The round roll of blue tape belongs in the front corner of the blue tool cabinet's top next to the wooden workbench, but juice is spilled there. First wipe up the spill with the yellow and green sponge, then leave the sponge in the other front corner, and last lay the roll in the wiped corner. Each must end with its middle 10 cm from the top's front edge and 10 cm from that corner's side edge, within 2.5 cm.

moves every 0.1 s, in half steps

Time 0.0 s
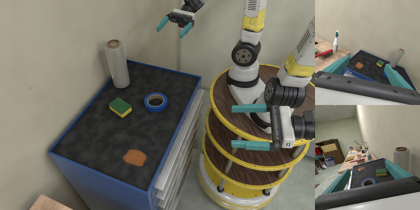C547 R507640489447513416415499553110e600575510 L548639353405520522521490597110e626574408

R502498501 L502498501500500500483
L492504510498502499500
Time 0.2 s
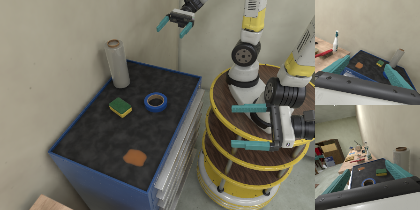C547 R507640489447513416415499553110e600575510 L547639354405521522521490597110e626574408

L477512522497504496500
L456524535496508495500
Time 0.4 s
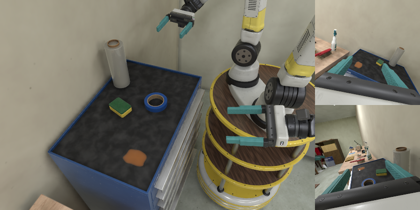C547 R507640489447513416415499553110e600575510 L545640356405522524522490597093e626574409

L435534551495510493500
L426538560493512492500
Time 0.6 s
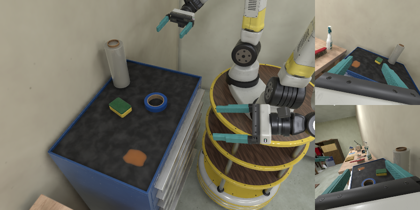C547 R507640489447513416415499553110e600575510 L535645363408526528527492596093e626574408

L424540563491512491500
L424540563491512491500
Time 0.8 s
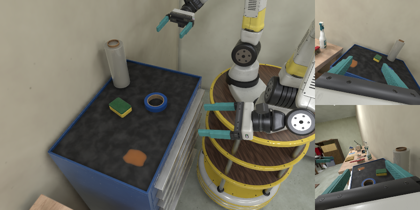C547 R507640489447513416415499553110e600575510 L529649368409529531530494595093e625574407

L424540563491512491500
L423540563492512489500
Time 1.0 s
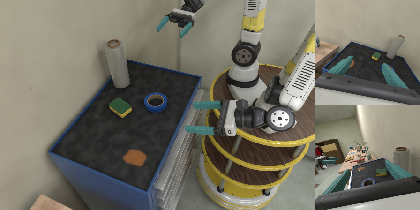C547 R507640489447513416415499553110e600575510 L520654375412533534535496594093e623575404

L423540563492512489500
R503500499 L423540563493512492500
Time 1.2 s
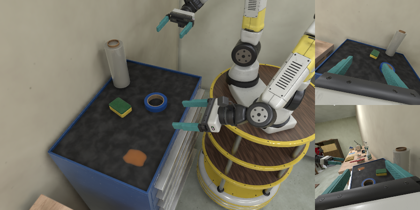C547 R507640489447513416415499553110e600575510 L509659384416539538540497591093e620575400

L423540563493512492500
L423540563491512491500
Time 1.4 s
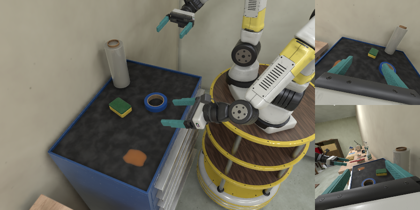C547 R507640488447513416415499553110e600575510 L502663389419542541544498590093e616577394

L424540561491512491500
L424540561491512491500
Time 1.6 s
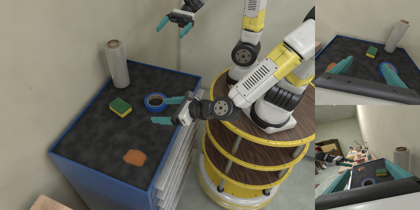C547 R507640488447513416415499553110e600575510 L491669398423547544549499587093e610579388

L423540563493512492500
L424540561493512492500e425538450
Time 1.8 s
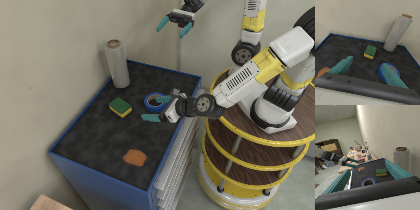C547 R507640488447513416415499553110e600575510 L482673405427551546554500584093e602582383

L424540561491512491500
L422540560491512491500
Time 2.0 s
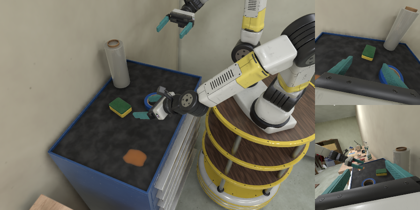C547 R507640488447513416415499553110e600575510 L476677410431554548557500582093e593586379

L423540563491514491500
L424540559493512492500
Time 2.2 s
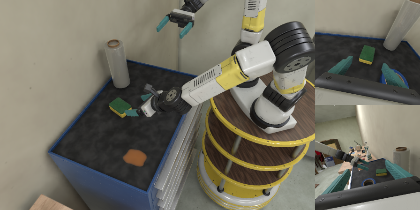C547 R507640488447513416415499553110e600575510 L465683419437559550562500578093e583591378

L424538559493512492500
L436532550493510492500
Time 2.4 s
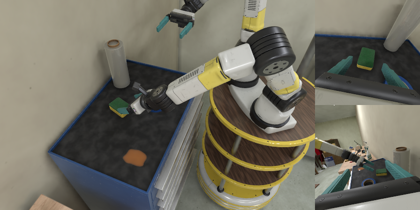C547 R507640488447513416415499553110e600575510 L456687426441562552566500575093e572595381

L452524538494506494500
L473514520497504496500
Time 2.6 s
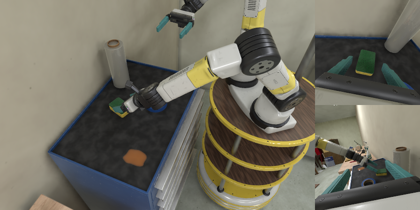C547 R507640489447513416415499553110e600575510 L452690429444564552568500574093e565598385

L492504507
hold
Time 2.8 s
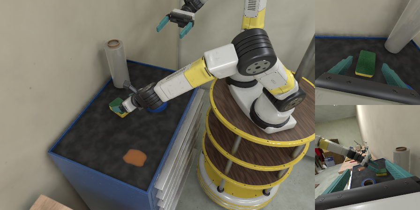C547 R507640489447513416415499553110e601575510 L451690429444565552568500573093e564599386

hold
L503500499
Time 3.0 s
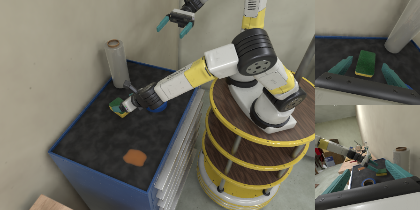C547 R507640489447513416415499553110e600575510 L451690429444565552568500573093e564599386

hold
hold
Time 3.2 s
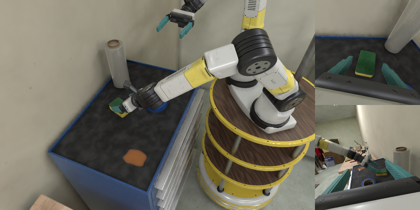C547 R507640489447513416415499553110e600575510 L451690430444565552568500573093e564599386

L505498498
hold
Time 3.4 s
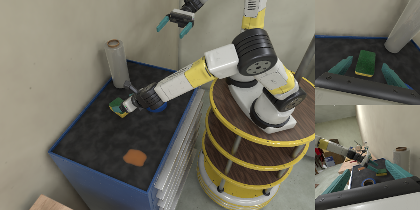C547 R507640489447513416415499553110e600575510 L451690429444565552568500574093e564599386

hold
L500500500
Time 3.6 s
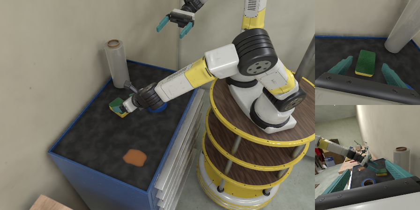C547 R507640489447513416415499553110e600575510 L452690429444565552568500574093e564599386

L494510506
L488522514
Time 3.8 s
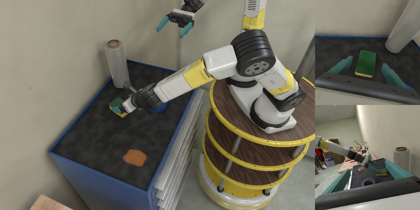C547 R507640489447513416415499553110e600575510 L450692430444565552568500574093e563600386

L482536520
L479542522
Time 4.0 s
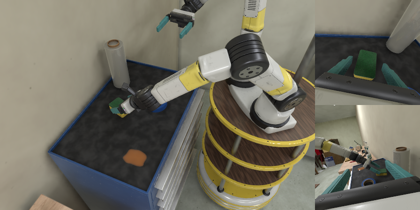C547 R507640489447513416415499553110e600575510 L448696433444565552568500573093e560602386

L481536517
L489524512
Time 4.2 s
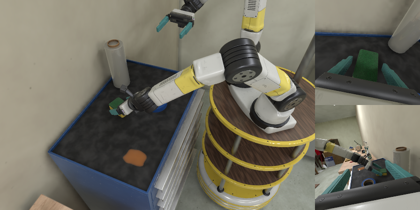C547 R507640489447513416415499553110e600575510 L446700435444565552568500573093e556606386

L497512505
hold
